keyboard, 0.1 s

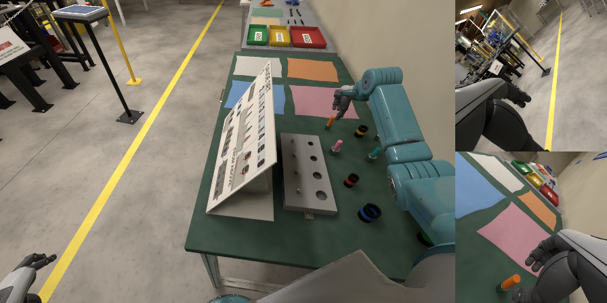R 407 447 588, 1 100 6, 23 -6 97, 39, tips 15 20 124, 21 74 125, 4 74 125. L -407 537 64, -9 98 18, 43 20 -88, 96, tips 15 12 123, 21 -106 124, 4 -106 125. Base. Head -20 49. Camera 1390, 0 75 66, 100 0 0

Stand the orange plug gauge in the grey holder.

R> a2 f7 w2 x4 thumb 0 2 0 index 0 -1 0
